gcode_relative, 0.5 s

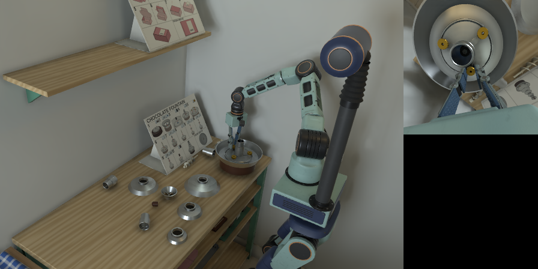R 469 -257 886, -1 -1 -100, 48 88 -1, 24. Base. Camera -223 1291 1897, 43 -75 -50, -85 -53 6

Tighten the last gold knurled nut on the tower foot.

G91 G1 X0.3 Y0.3 Z0.1 A0.0 B0.0 C-37.9 S11.5
